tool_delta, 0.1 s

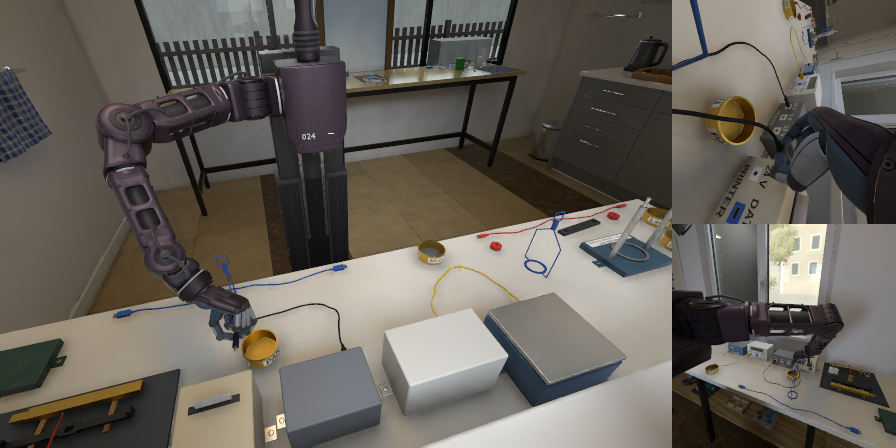R -208 508 340, 11 83 -54, 98 0 21, 3, tips 15 28 91, 16 47 92, 5 38 54, -9 36 48, -19 35 44. Base. Camera 616, -2 58 81, 100 4 0

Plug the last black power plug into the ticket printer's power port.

R507495517495499494497t501507497i501493496m500500499r500500499l500500500 B500500500
